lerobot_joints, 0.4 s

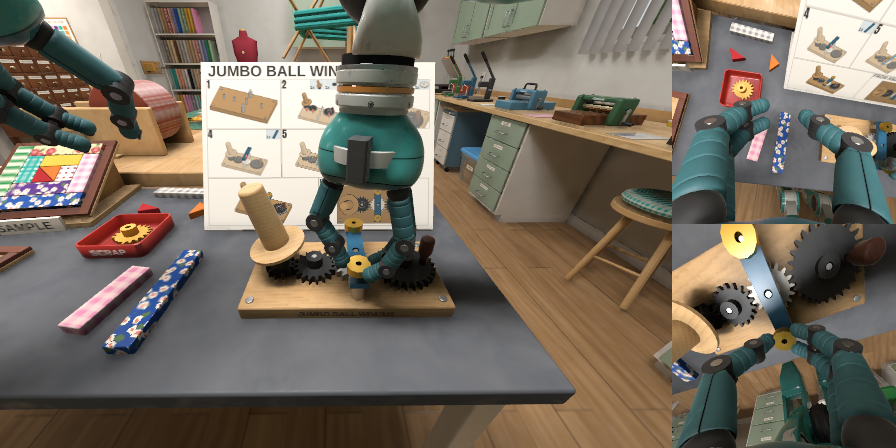R joints 89 38 -79 102 87 -81 -169, 400 -24 78, -5 3 -100, -32 -95 -1, 16, tips 0 -19 145, 12 14 146, -12 15 146. L joints 76 82 -62 135 -121 76 -6, 462 244 201, 58 1 -81, 11 -99 7, 31, tips 0 25 146, 12 -24 147, -12 -23 146. Torso joints 476. Base. Head 0 32. Camera 197 0 251, 85 0 -53, 0 -100 0
{"right_j1.pos": 88.6, "right_j2.pos": 37.6, "right_j3.pos": -79.3, "right_j4.pos": 101.9, "right_j5.pos": 86.9, "right_j6.pos": -80.6, "right_j7.pos": -169.3, "right_grip.pos": 13, "right_thumb_x.pos": 0.0, "right_thumb_y.pos": -18.5, "right_thumb_z.pos": 145.2, "right_index_x.pos": 11.5, "right_index_y.pos": 14.5, "right_index_z.pos": 146.1, "right_middle_x.pos": -11.5, "right_middle_y.pos": 15.1, "right_middle_z.pos": 146.4, "left_j1.pos": 75.7, "left_j2.pos": 81.8, "left_j3.pos": -61.7, "left_j4.pos": 135.0, "left_j5.pos": -121.5, "left_j6.pos": 75.9, "left_j7.pos": -6.1, "left_grip.pos": 25, "left_thumb_x.pos": 0.0, "left_thumb_y.pos": 24.9, "left_thumb_z.pos": 145.6, "left_index_x.pos": 11.5, "left_index_y.pos": -23.8, "left_index_z.pos": 146.7, "left_middle_x.pos": -11.5, "left_middle_y.pos": -23.4, "left_middle_z.pos": 146.4, "t1.pos": 476.5, "forward.pos": 0.0, "left.pos": 0.0, "turn_left.pos": 0.0, "pan.pos": 0.1, "tilt.pos": 32.2}

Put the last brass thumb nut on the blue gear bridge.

{"right_j1.pos": 87.8, "right_j2.pos": 38.3, "right_j3.pos": -78.0, "right_j4.pos": 101.3, "right_j5.pos": 88.2, "right_j6.pos": -80.8, "right_j7.pos": -171.1, "right_grip.pos": 1, "right_thumb_x.pos": 0.0, "right_thumb_y.pos": -8.2, "right_thumb_z.pos": 141.4, "right_index_x.pos": 11.5, "right_index_y.pos": 8.2, "right_index_z.pos": 144.2, "right_middle_x.pos": -11.5, "right_middle_y.pos": 4.9, "right_middle_z.pos": 143.1, "left_j1.pos": 75.8, "left_j2.pos": 81.8, "left_j3.pos": -61.6, "left_j4.pos": 135.0, "left_j5.pos": -121.4, "left_j6.pos": 75.9, "left_j7.pos": -6.1, "left_grip.pos": 25, "left_thumb_x.pos": 0.0, "left_thumb_y.pos": 25.0, "left_thumb_z.pos": 145.6, "left_index_x.pos": 11.5, "left_index_y.pos": -23.0, "left_index_z.pos": 146.6, "left_middle_x.pos": -11.5, "left_middle_y.pos": -23.2, "left_middle_z.pos": 146.3, "t1.pos": 476.2, "forward.pos": 0.0, "left.pos": -0.1, "turn_left.pos": 0.0, "pan.pos": 0.1, "tilt.pos": 32.2}
